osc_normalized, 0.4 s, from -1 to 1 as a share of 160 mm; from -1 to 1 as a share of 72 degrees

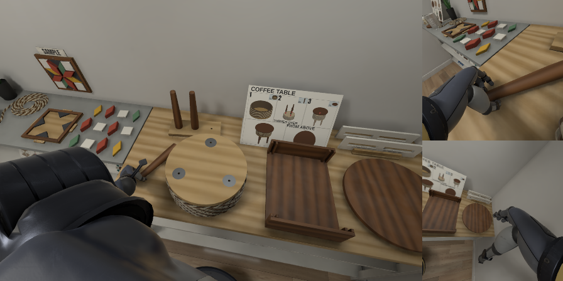R 442 -303 1450, 0 0 -100, 100 0 0, 96, tips 15 -12 123, 21 106 124, 4 106 125, -13 107 122, -28 104 102. L 273 574 815, 42 -2 -91, -4 -100 0, 25, tips 14 -20 124, 15 -77 125, 6 -44 74, -10 -40 66, -21 -39 60. Base. Head 37 52. Camera 110 45 1640, 49 37 -78, 60 -80 0

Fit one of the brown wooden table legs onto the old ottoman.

[0.000, 0.000, 0.000, 0.000, 0.000, 0.000, -1.00, 0.000, 0.000, 0.000, 0.000, 0.000, 0.000, 0.000, 0.000, 0.000, 0.000, 0.000, 0.000, 0.000, 0.000, 0.000, 0.005, -0.004, 0.014, -0.003, -0.109, 0.027, 0.44, 0.002, 0.006, -0.001, 0.000, 0.000, 0.000, 0.000, 0.000, 0.000, 0.000, 0.000, 0.000, 0.000, 0.000, 0.000, 0.000, 0.000, 0.000, 0.000, 0.000]
